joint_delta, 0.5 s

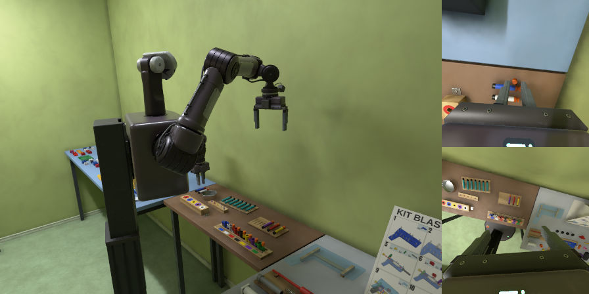R joints 148 -6 -131 71 -72 69 120, 504 0 487, 0 0 -100, 57 -82 0, 110. L joints 87 80 -120 65 -58 13 7, 368 634 49, 0 0 -100, 95 30 0, 23. Torso joints 729. Base. Camera -94 -1100 741, 32 91 -26, 94 -34 -5

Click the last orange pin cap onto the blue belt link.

R500499500500500500500500 L487493498494512507505500
